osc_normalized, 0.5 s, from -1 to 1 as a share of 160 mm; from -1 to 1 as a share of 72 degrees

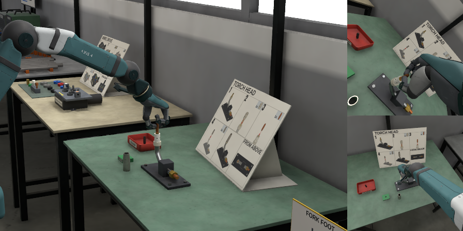R 688 -54 145, 0 0 -100, 99 -11 0, 0, tips 18 40 105, 19 61 108, 6 45 70. Camera -448 -1491 693, 62 74 -26, 77 -64 1

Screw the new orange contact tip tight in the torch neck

[0.000, 0.001, 0.000, 0.000, 0.000, 0.000, 0.92, -0.045, -0.071, 0.024, 0.019, 0.071, 0.019, 0.000, 0.000, 0.000]
